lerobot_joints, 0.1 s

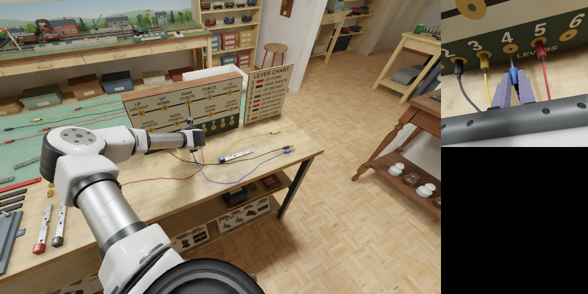R joints -39 101 121 99 138 52 -102, 896 1 58, 70 15 -70, 22 -98 1, 14. Torso joints 690. Base. Head -12 45. Camera 249 -17 664, 69 -15 -71, -21 -98 0
{"j1.pos": -38.7, "j2.pos": 101.5, "j3.pos": 121.3, "j4.pos": 99.3, "j5.pos": 138.0, "j6.pos": 52.4, "j7.pos": -101.7, "grip.pos": 12, "t1.pos": 689.6, "forward.pos": 0.0, "left.pos": 0.0, "turn_left.pos": 0.0, "pan.pos": -12.0, "tilt.pos": 45.1}

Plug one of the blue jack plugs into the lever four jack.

{"j1.pos": -38.4, "j2.pos": 101.1, "j3.pos": 121.3, "j4.pos": 97.3, "j5.pos": 137.3, "j6.pos": 50.9, "j7.pos": -100.0, "grip.pos": 0, "t1.pos": 689.6, "forward.pos": 0.1, "left.pos": 0.0, "turn_left.pos": 0.0, "pan.pos": -12.0, "tilt.pos": 45.1}
